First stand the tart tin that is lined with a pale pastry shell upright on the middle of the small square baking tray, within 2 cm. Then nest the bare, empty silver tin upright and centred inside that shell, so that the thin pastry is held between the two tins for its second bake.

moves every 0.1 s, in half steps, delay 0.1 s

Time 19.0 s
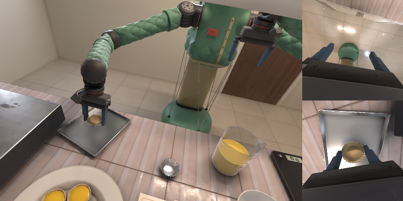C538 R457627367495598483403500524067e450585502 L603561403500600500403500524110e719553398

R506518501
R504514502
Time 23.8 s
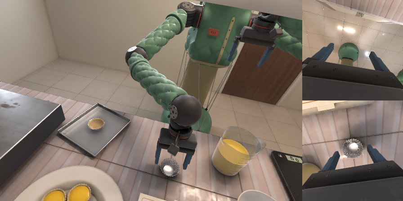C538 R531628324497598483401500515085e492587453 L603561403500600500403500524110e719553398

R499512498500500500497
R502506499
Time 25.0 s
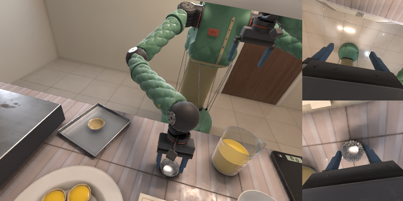C538 R530630323497599483401500515070e493588453 L603561403500600500403500524110e719553398

hold
R501496502498500501497
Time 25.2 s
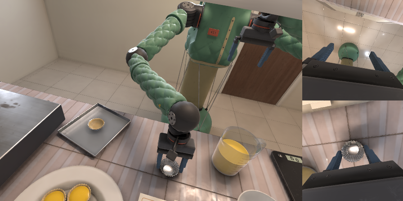C538 R530630323497599483401500515067e493588453 L603561403500600500403500524110e719553398

hold
R501498504500500500497
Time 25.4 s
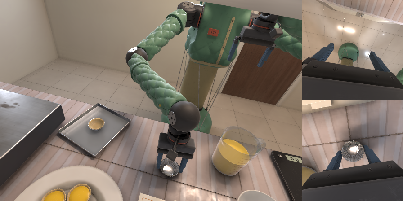C538 R530630323497598483401499515067e493588453 L603561403500600500403500524110e719553398

hold
hold
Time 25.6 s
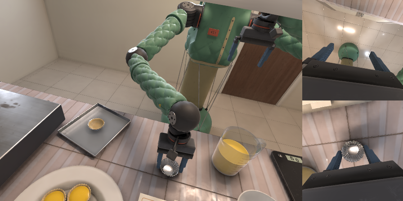C538 R530630323497598483401500515067e493588453 L603561403500600500403500524110e719553398

R501496502
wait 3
R498476504
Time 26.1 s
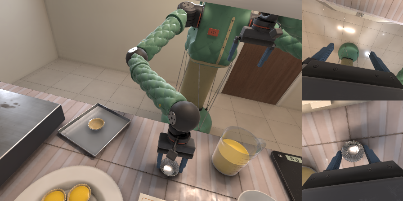C538 R530630323497598483401500515067e493588453 L603561403500600500403500524110e719553398

R492454506
R476436515
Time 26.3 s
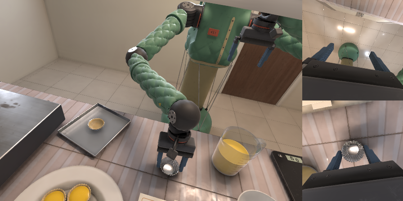C538 R530626324497598483401500515067e492587453 L603561403500600500403500524110e719553398

R456436528
R430454543
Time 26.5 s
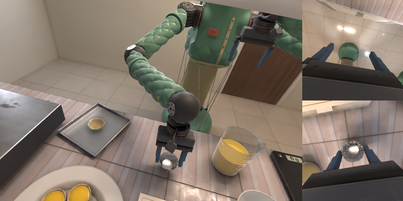C538 R527622325497598483401499515067e491585454 L603561403500600500403500524110e719553398

R412480553
R404496558e443502551
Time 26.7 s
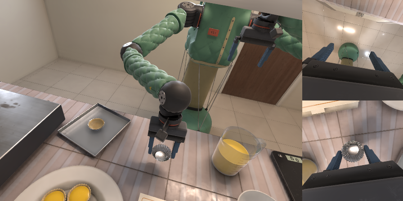C538 R517618331497598483401499515067e482584461 L603561403500600500403500524110e719553398

R402498559
R402496559
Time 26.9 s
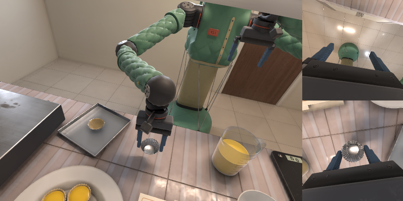C538 R509618336497598483401500515067e478584464 L603561403500600500403500524110e719553398

R404496558
R404496558
